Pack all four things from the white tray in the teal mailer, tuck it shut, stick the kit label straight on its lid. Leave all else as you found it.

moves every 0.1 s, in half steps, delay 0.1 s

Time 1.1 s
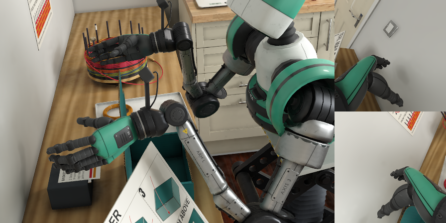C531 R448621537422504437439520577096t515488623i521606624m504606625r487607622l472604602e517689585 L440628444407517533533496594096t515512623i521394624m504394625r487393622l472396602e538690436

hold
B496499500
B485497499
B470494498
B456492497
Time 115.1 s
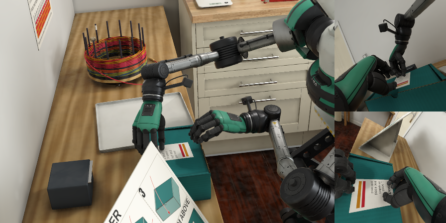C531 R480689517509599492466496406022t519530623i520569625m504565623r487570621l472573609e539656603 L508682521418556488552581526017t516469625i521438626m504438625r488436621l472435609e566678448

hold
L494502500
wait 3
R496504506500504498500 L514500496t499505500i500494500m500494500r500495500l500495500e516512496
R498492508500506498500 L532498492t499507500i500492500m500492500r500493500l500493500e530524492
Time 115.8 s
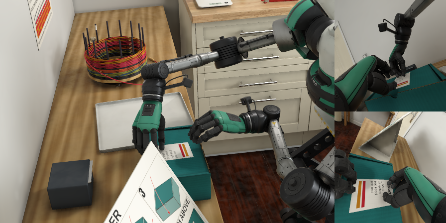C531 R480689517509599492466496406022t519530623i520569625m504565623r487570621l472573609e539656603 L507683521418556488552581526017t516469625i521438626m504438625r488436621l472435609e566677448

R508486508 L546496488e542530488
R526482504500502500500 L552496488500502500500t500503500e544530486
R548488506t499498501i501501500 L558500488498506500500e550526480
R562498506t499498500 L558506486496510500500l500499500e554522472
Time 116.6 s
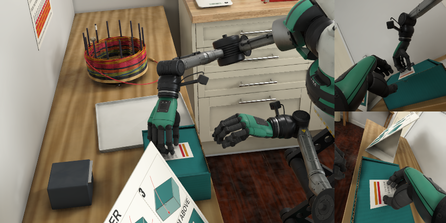C531 R491688519509599492462496407031t515524624i521570625m504569625r487570621l472573609e543658612 L525684517418557493554582520032t515476625i521430626m504430625r488429621l472428609e585686438

R500498500 L544520484494518500500
R504488500 L534516488496514500500
R532486502 L520508494496508500500
R556492506
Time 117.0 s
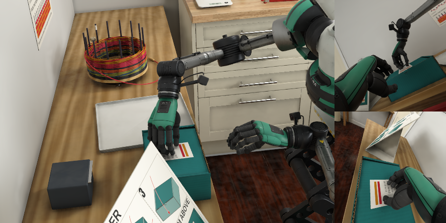C531 R491688519509599492463496407032t515523624i521570625m504570625r487570621l472573609e542658612 L536688514417556501556582507032t515476625i521430626m504430625r488429621l472427609e592682429

R550510506 L502500500
R522524504
R504524500
R500514500
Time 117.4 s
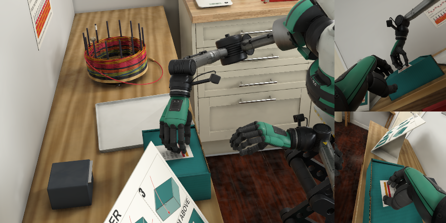C531 R499689520509599492462496407032t515523624i521570625m504570625r487570621l472573609e545659616 L537688514417556502556583506032t515476625i521430626m504430625r488429621l472427609e593681428

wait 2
Rt500501501
hold
Rm500501501 L500498500
hold
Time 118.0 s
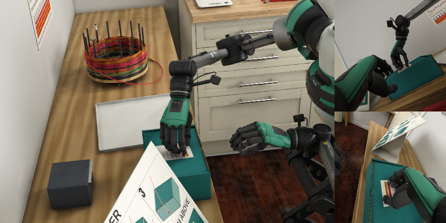C531 R499689520509599492463495407031t515524625i521570625m504570625r487570621l472573609e545659616 L537689514417556502556583506032t515476625i521430626m504430625r488429621l472427609e593681428

Rt501500500m501501501
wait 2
R496510496
R492506492m500502502
R484504486
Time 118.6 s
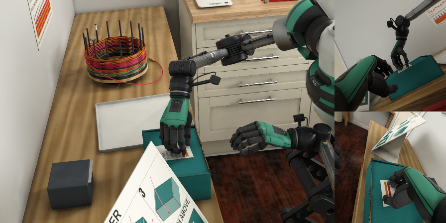C531 R499689520509599492462496407031t516523625i521570625m505569625r487570621l472573609e545659616 L537688514417556502556583506032t515476625i521430626m504430625r488429621l472427609e593681428

R478504482t499502500
R474506480m499505502
R476506482
R476506482m499506502
